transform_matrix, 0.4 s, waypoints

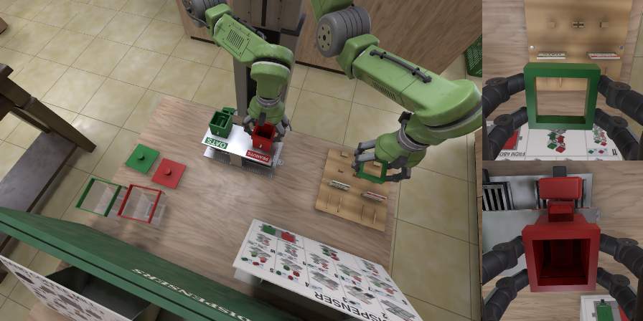R 351 141 972, 1 1 -100, 1 100 1, 59, tips 18 -38 146, 18 37 146, -18 37 146, -18 -38 146. L 385 455 1006, 0 1 -100, 3 100 1, 59, tips 18 36 146, 18 -39 146, -18 -39 146, -18 36 146. Base. Camera 712 217 1575, -37 -17 -91, -34 94 -4
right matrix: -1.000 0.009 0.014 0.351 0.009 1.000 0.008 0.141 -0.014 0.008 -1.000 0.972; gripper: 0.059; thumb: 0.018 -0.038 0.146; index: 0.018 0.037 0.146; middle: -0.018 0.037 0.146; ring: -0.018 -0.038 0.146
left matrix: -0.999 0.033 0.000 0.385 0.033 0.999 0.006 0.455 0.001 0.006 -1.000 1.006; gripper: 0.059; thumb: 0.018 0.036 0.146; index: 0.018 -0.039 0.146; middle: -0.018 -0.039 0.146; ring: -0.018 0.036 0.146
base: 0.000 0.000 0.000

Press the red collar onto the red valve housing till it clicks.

right matrix: -1.000 0.010 0.010 0.350 0.011 1.000 0.005 0.139 -0.010 0.006 -1.000 0.956; gripper: 0.044; thumb: 0.018 -0.003 0.134; index: 0.018 -0.012 0.125; middle: -0.018 -0.013 0.124; ring: -0.018 0.013 0.125
left matrix: -0.999 0.033 -0.001 0.385 0.033 0.999 0.006 0.455 0.001 0.006 -1.000 1.006; gripper: 0.044; thumb: 0.018 0.002 0.134; index: 0.018 0.013 0.125; middle: -0.018 0.012 0.125; ring: -0.018 -0.013 0.124
